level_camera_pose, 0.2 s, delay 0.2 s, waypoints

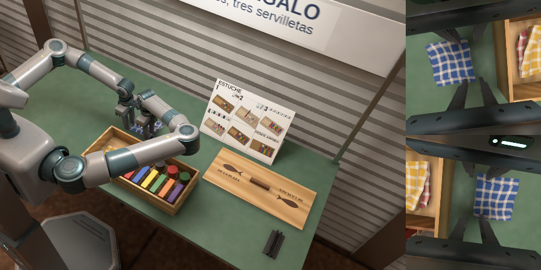R -163 1347 1109, 0 100 1, 49 -1 87, 34. L -270 1350 1170, 0 100 1, -49 0 -87, 34. Base. Camera 1390, 6 77 64, 100 -8 0
R459837527500600501549499587034 L433837542500600501451500413034 B500500500

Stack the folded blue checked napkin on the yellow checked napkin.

R459841528 L433841541
